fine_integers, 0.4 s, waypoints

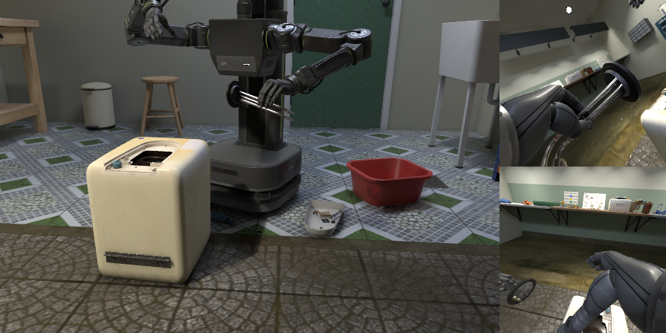R 585 34 774, -9 61 -78, 96 26 9, 81, tips 13 -21 98, 18 99 98, 3 100 99, -11 100 96, -24 97 79. L 543 348 578, 62 -29 -73, -76 2 -66, 1, tips 13 -31 104, 17 -45 104, 4 -44 104, -10 -41 102, -22 -47 91. Base. Camera 1614 914 779, -83 -47 -31, -49 87 0
58523,3441,77439,-15457,-20850,-6356,8060,1272,-2063,9804,1755,9943,9815,335,10002,9914,-1080,10030,9585,-2393,9668,7914,54273,34845,57786,-17641,20036,-9696,67,1342,-3095,10386,1729,-4480,10448,444,-4365,10441,-1019,-4059,10169,-2210,-4682,9086,0,0,0

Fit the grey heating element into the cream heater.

58605,12413,73396,-15267,-17149,-3847,8060,1220,-1995,9819,1750,9947,9811,342,9933,9963,-1074,9954,9647,-2408,9748,7889,54507,29461,63679,-17129,13897,-13529,0,1501,-7031,7868,1583,-2308,9322,430,-3603,10056,-974,-3817,10030,-2018,-4328,8947,7,10,1
